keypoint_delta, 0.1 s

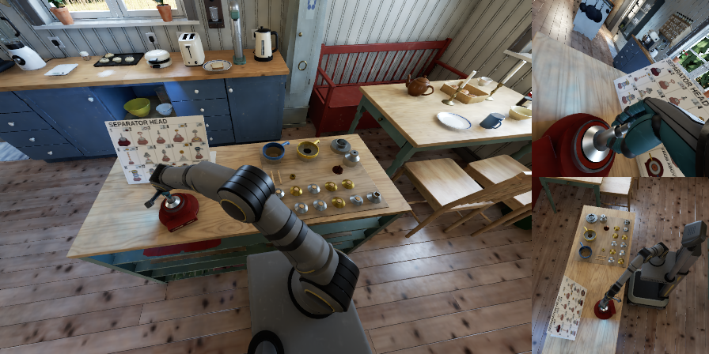R -385 591 373, -2 100 0, -77 -2 64, 13, tips 12 26 104, 20 52 105, 5 51 105. Base. Head -8 52. Camera 725, 0 79 62, 100 0 0

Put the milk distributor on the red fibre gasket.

R500508500491499508510500492t502520493i498487495m500492496 B500500500
